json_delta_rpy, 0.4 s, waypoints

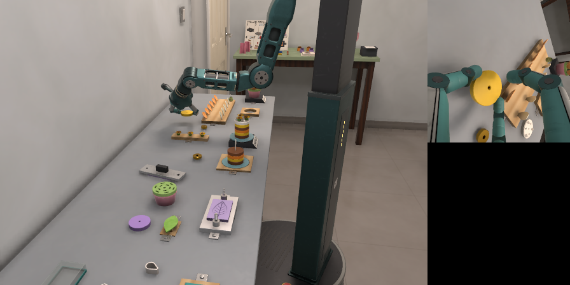R 489 59 73, 30 -71 -64, -68 -63 38, 50, tips 0 -37 153, 19 11 149, -35 20 153. Base. Camera -411 1268 560, 49 -78 -40, -85 -53 -1

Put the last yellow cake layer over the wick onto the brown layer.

{"arm": {"position": {"x": 1.0, "y": 69.4, "z": 18.7}, "rotation": {"roll": -0.2, "pitch": 0.0, "yaw": 25.2}, "grip": 0.24, "thumb": {"thumb_x": 0.0, "thumb_y": 11.5, "thumb_z": -2.9}, "index": {"index_x": -0.4, "index_y": 0.0, "index_z": -0.1}, "middle": {"middle_x": 13.9, "middle_y": -8.0, "middle_z": -3.2}}, "base": {"forward": -0.1, "left": 0.0, "turn_left": 0.0}}
